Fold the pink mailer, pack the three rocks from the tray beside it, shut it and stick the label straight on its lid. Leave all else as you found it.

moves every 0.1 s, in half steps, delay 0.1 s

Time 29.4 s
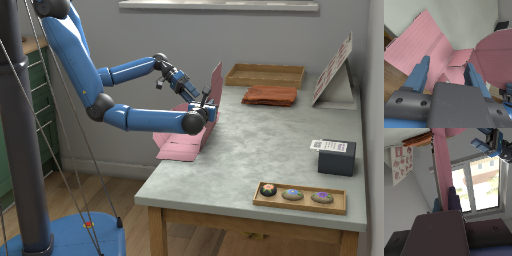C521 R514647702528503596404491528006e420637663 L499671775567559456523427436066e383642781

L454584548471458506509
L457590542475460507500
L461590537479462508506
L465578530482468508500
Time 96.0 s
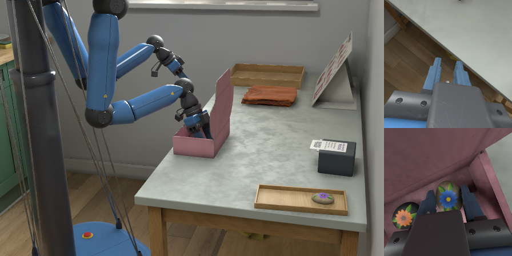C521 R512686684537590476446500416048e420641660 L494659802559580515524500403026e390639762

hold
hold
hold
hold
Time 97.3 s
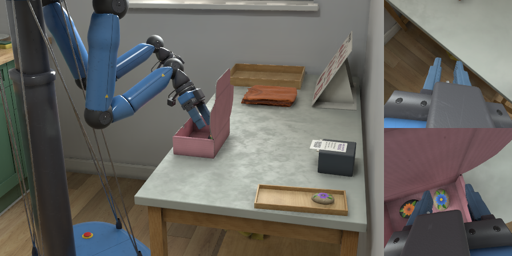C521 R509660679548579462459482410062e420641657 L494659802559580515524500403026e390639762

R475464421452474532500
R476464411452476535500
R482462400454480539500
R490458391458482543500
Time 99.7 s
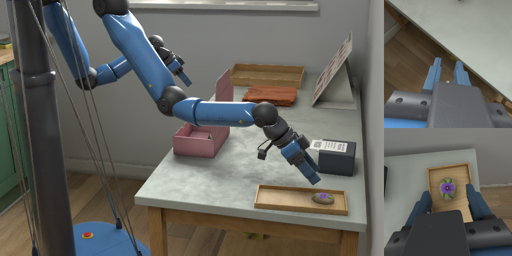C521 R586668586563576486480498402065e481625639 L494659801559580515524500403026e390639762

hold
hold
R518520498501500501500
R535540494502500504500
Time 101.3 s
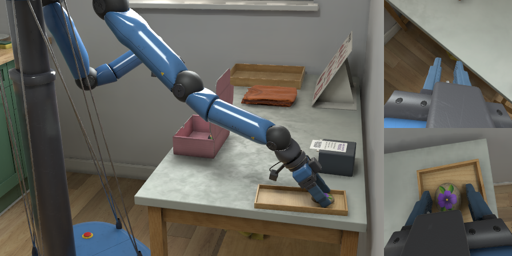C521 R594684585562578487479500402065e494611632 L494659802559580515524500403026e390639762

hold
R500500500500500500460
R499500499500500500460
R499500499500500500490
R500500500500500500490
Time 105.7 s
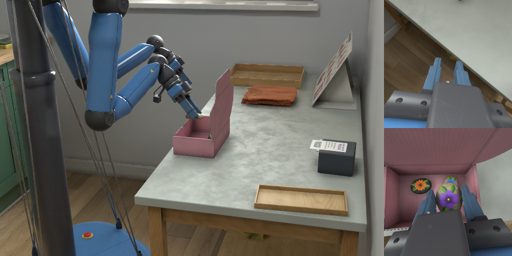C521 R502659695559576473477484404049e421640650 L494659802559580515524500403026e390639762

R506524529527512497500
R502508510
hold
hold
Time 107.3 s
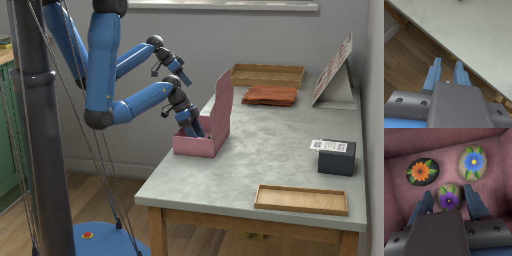C521 R503685701542590487470500405063e420640654 L494659802559580515524500403026e390639762

hold
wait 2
R500468500498500493500 L477506517497492503500
R500434500496500486500 L452516538497486506500
R500412500493500478500 L432522552496480507500
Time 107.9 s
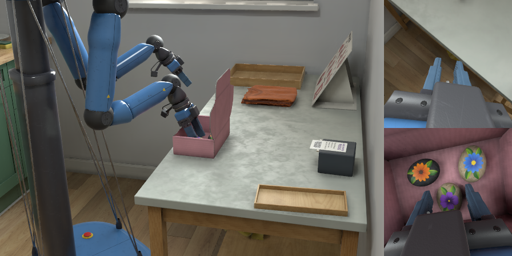C521 R503682701544589486470500405063e420640654 L492659803558580516527500404026e390639762

R499408499490500475500 L418524561495474509503
R499442499493500483500 L413528564493470510500
R501482499 L411528565495470512504
L413526567496468510500
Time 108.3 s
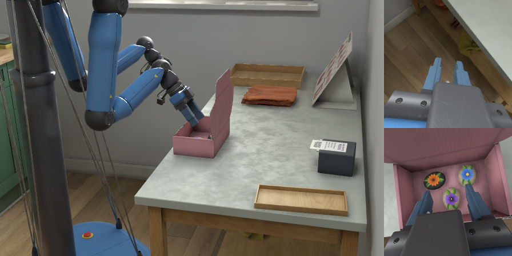C521 R503665701557580482470500405063e421640651 L475665816549585522544498410026e382641762

R500500500 L413526564495468509504
L413526561495468509500
L417522557498470509500
R500500500 L432518546499476507500
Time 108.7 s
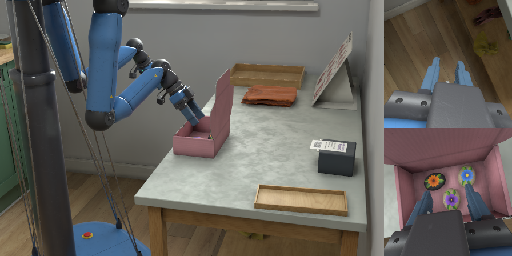C521 R503665701557580482470500405063e421640651 L455671831536588529564498424031e377642762

L451514534499482504500
L474506517
L493500505499496501500
hold
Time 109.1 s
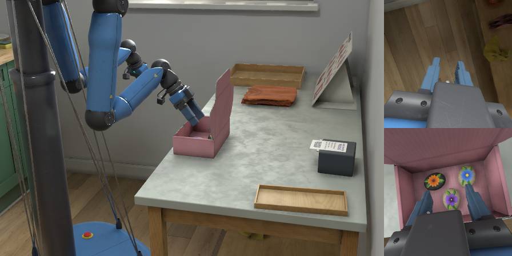C521 R503665701557580482470500405063e421640651 L444674839530590532574500433031e375642762

hold
R500498500
R500490500e500492500 L500492500e499492499
R500476500e500476500 L500476500e499476499
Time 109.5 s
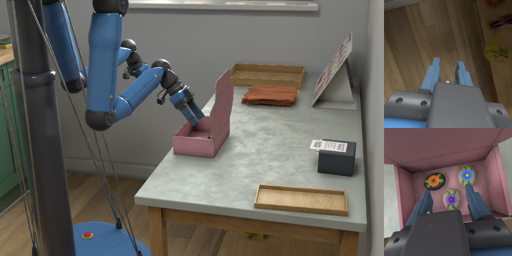C521 R503665701557580482470500405063e422640651 L444674839529590532575500434031e376642762

R500462500e500462500 L500462500e500462500
R499452499e500458500 L500452500e500458500
R499448499e501460501 L500446500e501458501
R500454500e501460501 L500454500e500460500
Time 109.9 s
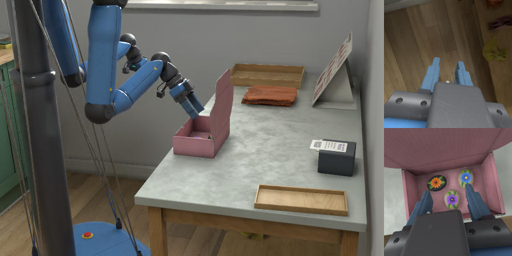C521 R503657701557580482470500405063e422633652 L444666839529590532575500434031e376635762

R501460501e500460500 L500462500e499460499
R500460500e500460500 L499460499e499460499
R500460500e500460500 L499460499e499460499
R500462500e499460499 L500462500e499460499
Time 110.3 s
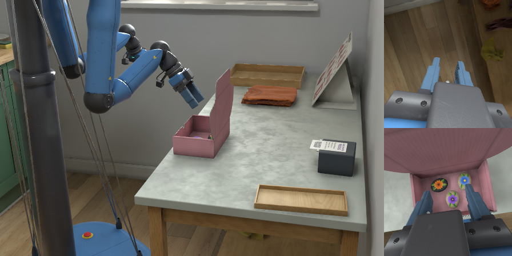C521 R503647701557580482470500405063e422624652 L444656839529590532575500434031e376626762

R500472500e497458497 L500472500e497460497
R500486500e497474497 L500486500e497476497
hold
hold
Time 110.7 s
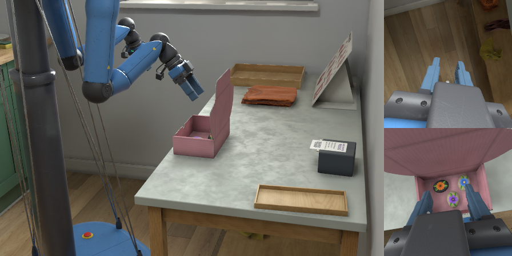C521 R503641701557580482470500405063e422616651 L444650839529590532575500434031e376618762

hold
hold
hold
B500501497
B500503490
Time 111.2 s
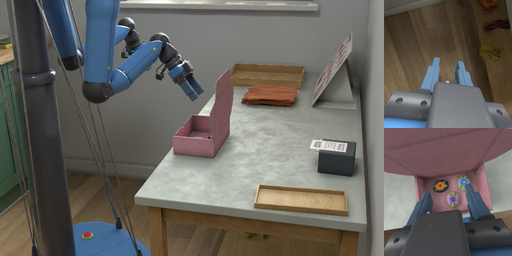C521 R503641701557580482470500405063e422616652 L444650839529590532575500434031e376618762

B501506481
B501509472
B501511464
B502513457
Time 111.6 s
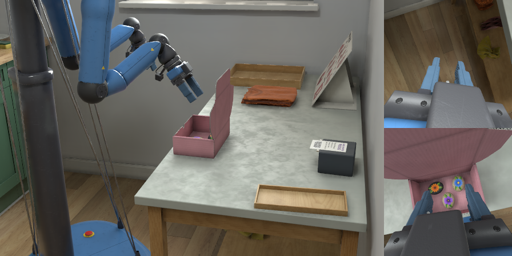C521 R501641695556580478463500407063e418616652 L452650837531590530570500429031e378618765

B502515450
B502517443
B503519437
B504521432
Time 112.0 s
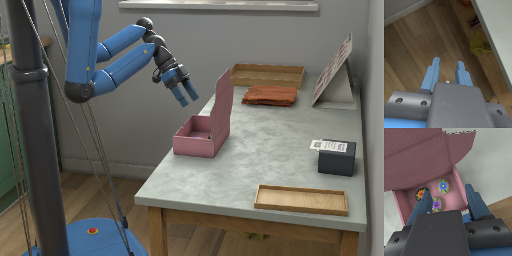C521 R496641682551580469449500414063e407616653 L470650830535590525557500418031e385618771

B504522428
B503523424
B504523422
B504523421
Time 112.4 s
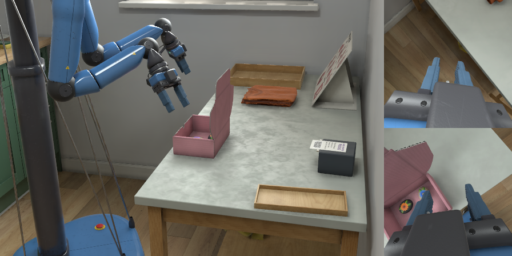C521 R485641667543580458430500428063e392616658 L494650816540590516537500407031e397618778

B504524420
B504524420
B504523422
B504523425
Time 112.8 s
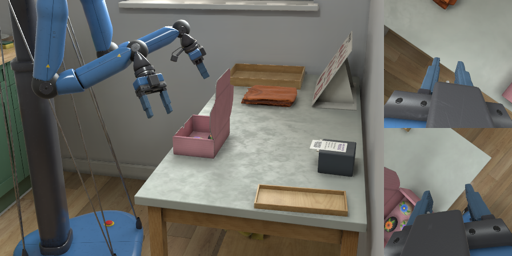C521 R469641652531580449415500447063e377616667 L515650795543590506513500401031e411618782

B503522428
B503520432
B503519436
B503518442
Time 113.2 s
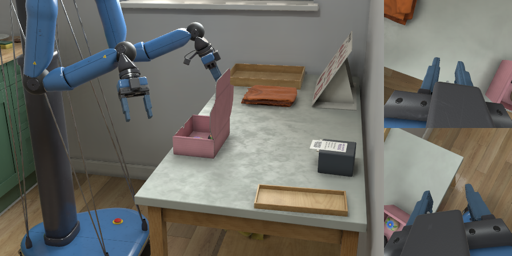C521 R453641644519580443405500467063e366616679 L528650773543590496491500400031e425618783

B502515449
B501513456
B501511464
L499498499 B501509472
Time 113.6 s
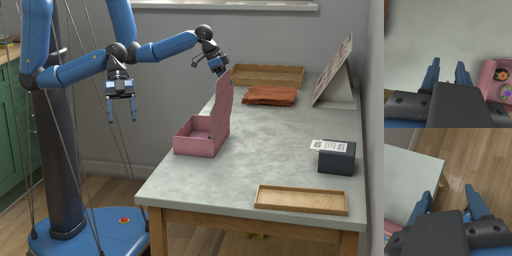C521 R440641640510580441402500482063e359616688 L535650757542590490476500403031e435618781

B501506480
B500503489
hold
hold
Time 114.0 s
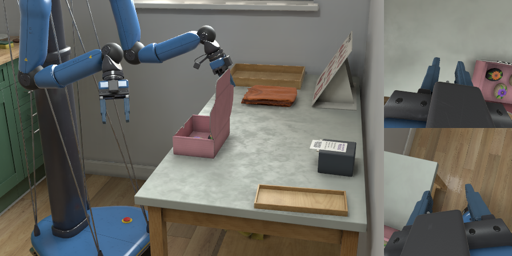C521 R436641639507580441401500487063e357616692 L537650751541590487471500404031e438618780

hold
hold
hold
R531502504508482510490 L504496490499526507500
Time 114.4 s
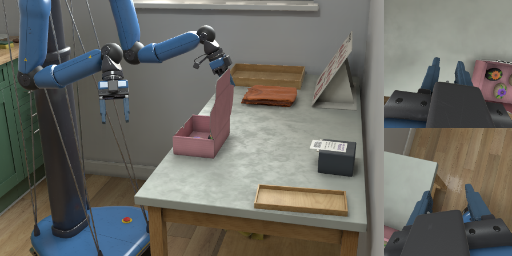C521 R436641639507580441401500487063e357616692 L536650751541590487471500404031e438618780

R560504508516462518487 L503492479499552513500
R574504508521454522500 L506490476499560516500
R577506507521448524500 L506490476498560514500
R576504509521444522500 L504490477495560512500
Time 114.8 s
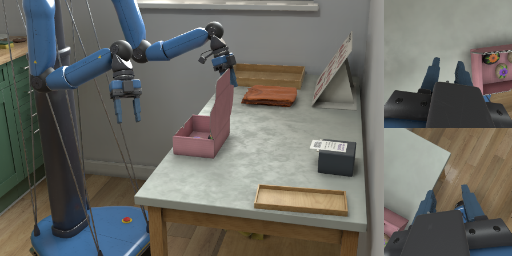C521 R449642640511588454409490459050e369618690 L537648746526593474439495421031e446616779

R571502511521444519495 L503488476490560508500
R569500511519444517500 L503486476486560504500
R566500511518442513500 L504486477485560502500
R564500509519440509500 L506486476483558498500
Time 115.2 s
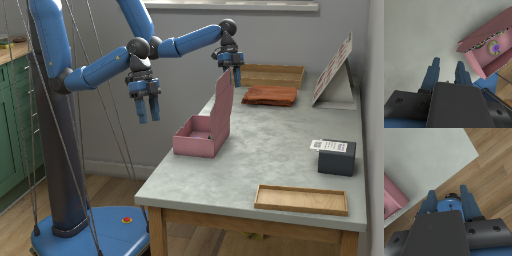C521 R465643642513595474437488423045e387619684 L538646741506591460410487458031e457613778

R564500509519440506495 L506486476480558495500
R563498511517440505500 L504488477476556494500
R561498510516440501500 L503488479471554493500
R559498510515440498500 L499490480470552492500
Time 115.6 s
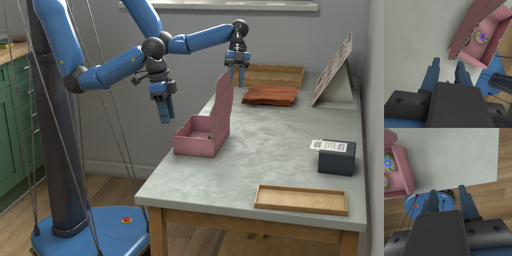C521 R480643645516598494480498402040e400616678 L539643735487583446401487503031e468608778

R557496511517440496495 L498494485471548490500
R557496511517440493500 L497498492481530494500
R557496511518442489497
R557494511518442486500
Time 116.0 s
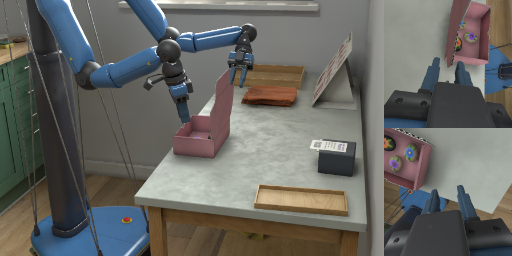C521 R493643647518597515526510404032e412611671 L539642733474574438406495533031e475604779

R554494511519444482500 L500498500
R553494513520446478500
R550494513521446476500
R545496516521446473500
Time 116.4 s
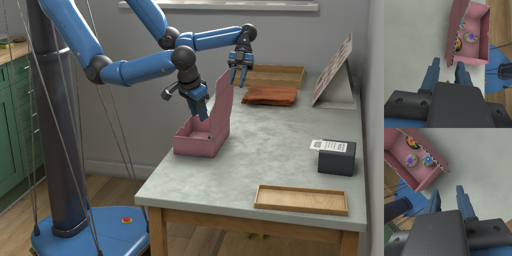C521 R505642650520590538566516427032e423604664 L539642733474574438406495533031e475604779

R536498517521448471500
R528502517522450469500
R516504518523456472500
R508502512513474482500
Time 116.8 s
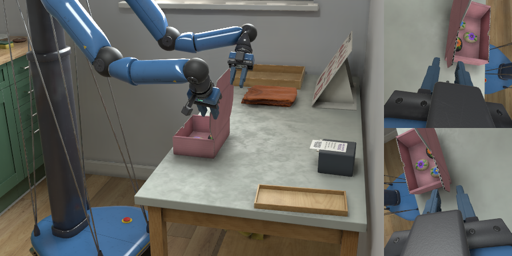C521 R513642653519577561592508461032e431596658 L539642733474574438406495533031e475604779

hold
hold
R497500500500500500500
hold
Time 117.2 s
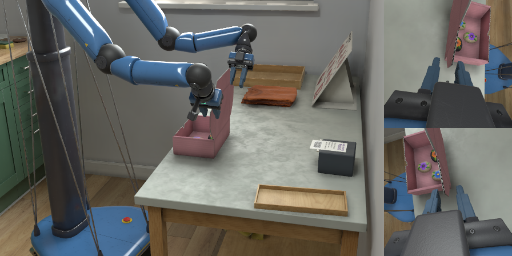C521 R513642654518574565595505468032e433594656 L539642733474574438406495533031e475604779

R502506504 L497506494
R505520515500498500500 L491520483500498500500
R507528525500496500500 L487528475500496500500
R507528525 L489528476
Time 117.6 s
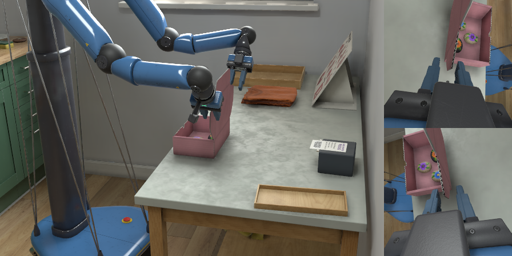C521 R514645657517574565595505469032e434594656 L538645730475574438405495532031e474605778

R505526524 L490526478500498500500
R505526524 L490528478
R504520520 L492522482
hold
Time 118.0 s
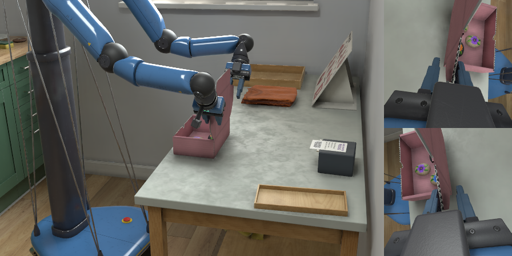C521 R515651662516574565595505470032e435593659 L536651725476574437405494530031e471606776

hold
R500500500499500501468 L500498500500500500469
hold
hold
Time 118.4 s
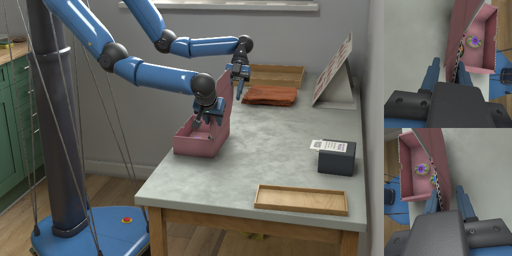C521 R516652663516574565595505470032e435594659 L535652725476574437405495530031e471606776

hold
hold
hold
hold
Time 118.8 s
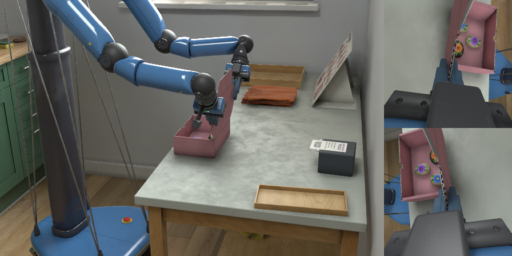C521 R516652663516574565595506470007e436593659 L535652725476574437405494531007e471606776

L500500500
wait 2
R496500502499522499500 L494500500501478499500
R489500503497544497500 L490500502503456497500
R482500508497554497500 L482500502501446496500
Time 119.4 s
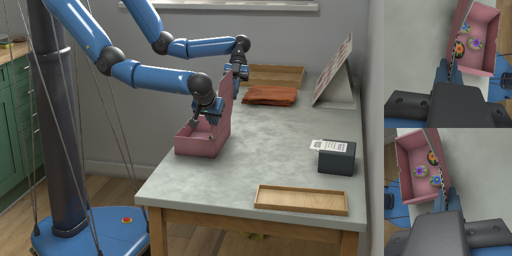C521 R515652663524575562591505459006e432597661 L535652725483575436402495520006e468608777

R483500509499560499500 L482500502501440496500
R485500511499562499500 L482500500501438499500
R489500512499564499500 L484500497501438499500
R491500513499564499500 L486502495501438499500
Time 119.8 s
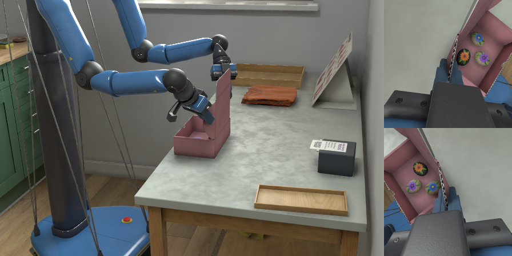C521 R512651665550575543564502423006e413611671 L531651725515575436403498474006e447616780

R492500515500562497500 L487502494501438499500
R495502514499562499500 L487502494501438499500
R497502516499562499500 L488502492501438499500
R498502514499560499500 L490502491500438500500
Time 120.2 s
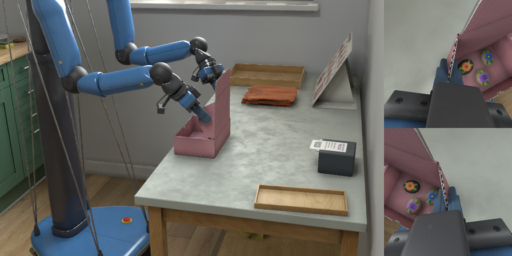C521 R510651667565575513520500402006e397617681 L528651724545575451427500432006e430619782

R499502516499560499500 L491504489500438500500
R499502516500560497500 L492504488499440499500
R498504514501556493500 L491504489497444494500
R489510512496536475500 L484510497490464478500
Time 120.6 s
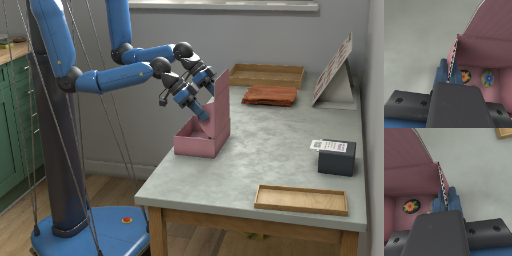C521 R510651671566573481473500404006e392618686 L526651721564573477466500406006e426619784

R475518510488514457500 L475518507485486457500
R468520509486502453500 L468520512486498453500
R471520506488500460500 L472520510488500460500
R479518505490500467500 L481520507488500465500
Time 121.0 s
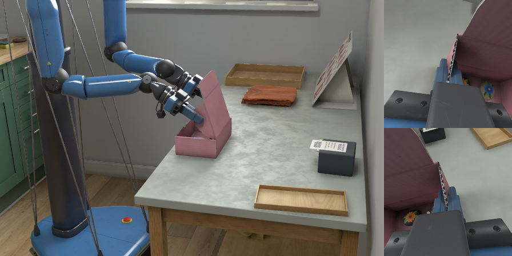C521 R505654673582547468463502407006e379619687 L520654722585548478476498403006e418618792

R486518504491500471500 L488518505491500471500
R489518503492500474500 L490518505492500474500
R489516503492500476500 L489516506492498476500
R489514503495500479517 L489514506493498481500
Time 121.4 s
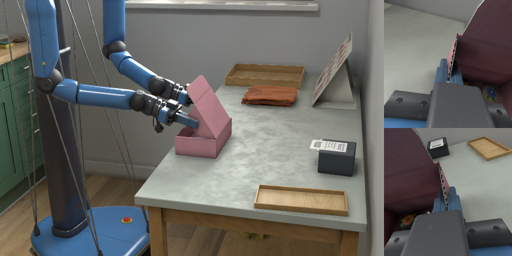C521 R502658674591525466464504407006e373619687 L518658723593525475475496403006e415618797

R492508503 L493508502497500489500
R499504501500500497500
hold
R497500500
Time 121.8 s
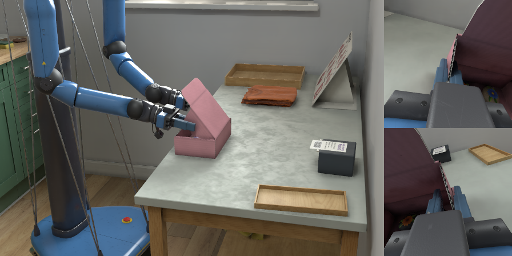C521 R501660675592517466465504406024e373619686 L516659723595517474474496403006e416618797

R476494508
R453490517
R435486522
R429482522497500503503
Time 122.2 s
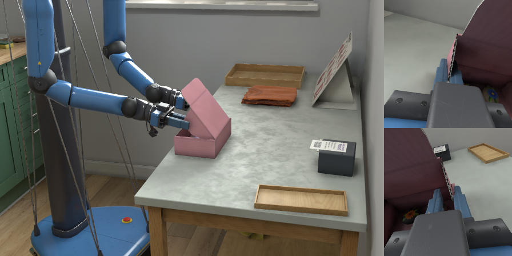C521 R493658677592517466465504407023e368618685 L516659723595517474474496403006e416618797

R438476512488498513500
R455466497479494524504
R479452473476500527500
R498442452477510525500
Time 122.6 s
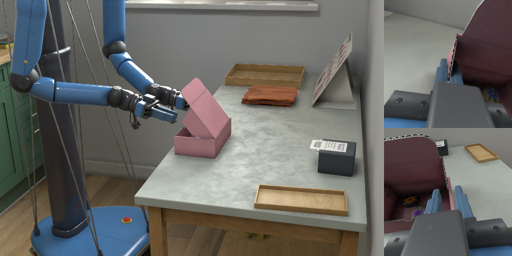C521 R481652678590526466467490406027e354615681 L516659723595517474474496403006e416618797

R522438439482516529500
R542436436485516532503
R557436449486506536500
R564440471488492540500
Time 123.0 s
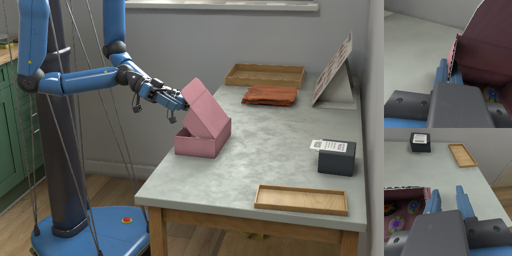C521 R487638665579540453463470412030e359617685 L516659723595518474474496403006e416618797

R560450505488476543500
R550464537485464543500
R541476562481456542500
R533484573479452538503
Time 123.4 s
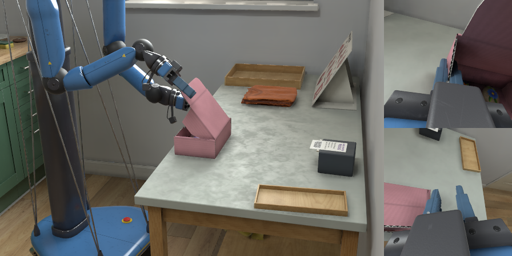C521 R499628669571560463494453412030e380619687 L516659723595518474474496403006e415618797

R528490576478450537500
R524494575478450534504
R518498567476448532500
R512500559475448531500
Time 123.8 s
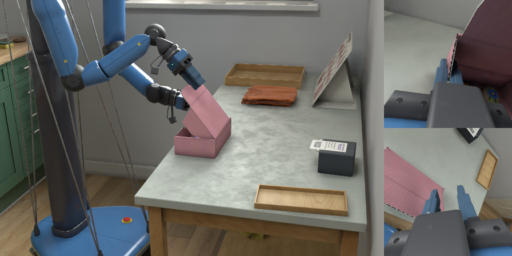C521 R505626685564574478540444428034e395618689 L516659723595518474474496403006e416618797

R507502549475450531500
R501506538475452531500
R489510527477458528500
R477512522484468523505
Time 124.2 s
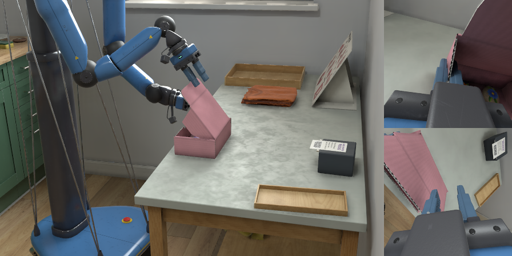C521 R506627695551584484575447461034e405615692 L516659723595518474474496403006e416618797

R470518519494482516500
R467526513499494510510
R472536507502500510500
R480544504503500511513
